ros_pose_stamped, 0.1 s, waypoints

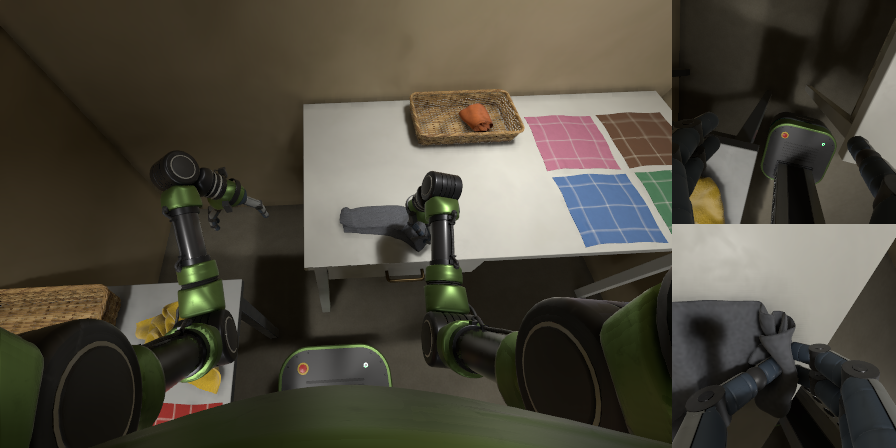R 477 -296 838, -30 -28 -91, -68 -61 41, 3, tips 0 -9 143, 12 12 146, -12 11 146. L 507 238 948, 0 0 -100, 17 -98 0, 116, tips 0 67 145, 12 -66 147, -12 -66 147. Base. Head -3 62. Camera 98 -3 1663, 47 -2 -88, -5 -100 0
right_pose: {position: {x: 0.4768, y: -0.2964, z: 0.8376}, orientation: {x: 0.894, y: -0.396, z: -0.083, w: 0.191}}
right_gripper: {position: 0.0033}
right_thumb: {thumb_x: 0.0000, thumb_y: -0.0091, thumb_z: 0.1433}
right_index: {index_x: 0.0115, index_y: 0.0116, index_z: 0.1462}
right_middle: {middle_x: -0.0115, middle_y: 0.0110, middle_z: 0.1461}
left_pose: {position: {x: 0.5069, y: 0.2384, z: 0.9477}, orientation: {x: 0.996, y: 0.087, z: -0.001, w: 0.001}}
left_gripper: {position: 0.1163}
left_thumb: {thumb_x: 0.0000, thumb_y: 0.0675, thumb_z: 0.1455}
left_index: {index_x: 0.0115, index_y: -0.0659, index_z: 0.1465}
left_middle: {middle_x: -0.0115, middle_y: -0.0660, middle_z: 0.1466}
base: {forward: 0.0000, left: 0.0000, turn_left: 0.000}
head: {pan: -0.052, tilt: 1.082}

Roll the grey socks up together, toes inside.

right_pose: {position: {x: 0.4786, y: -0.2947, z: 0.8511}, orientation: {x: 0.892, y: -0.391, z: -0.090, w: 0.208}}
right_gripper: {position: 0.0000}
right_thumb: {thumb_x: 0.0000, thumb_y: -0.0031, thumb_z: 0.1410}
right_index: {index_x: 0.0115, index_y: 0.0060, index_z: 0.1434}
right_middle: {middle_x: -0.0115, middle_y: 0.0043, middle_z: 0.1432}
left_pose: {position: {x: 0.5062, y: 0.2382, z: 0.9481}, orientation: {x: 0.996, y: 0.087, z: -0.001, w: 0.001}}
left_gripper: {position: 0.1158}
left_thumb: {thumb_x: 0.0000, thumb_y: 0.0675, thumb_z: 0.1453}
left_index: {index_x: 0.0115, index_y: -0.0663, index_z: 0.1466}
left_middle: {middle_x: -0.0115, middle_y: -0.0664, middle_z: 0.1467}
base: {forward: -0.0001, left: 0.0000, turn_left: 0.000}
